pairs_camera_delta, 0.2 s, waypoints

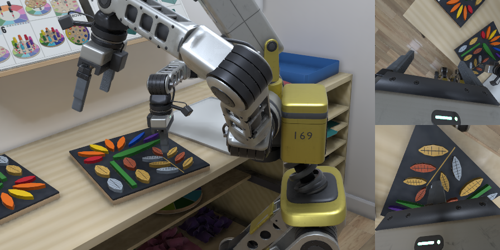R -70 73 1379, 6 92 38, -16 39 -91, 0. L -198 -63 920, -33 82 47, 28 -39 88, 110. Base. Camera 668, -7 -92 -38

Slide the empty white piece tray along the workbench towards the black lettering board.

R: position x=+1 y=-21 z=+48 rotation rx=+0.9 ry=+5.5 rz=+2.2 grip=+1 | L: position x=+0 y=+0 z=+0
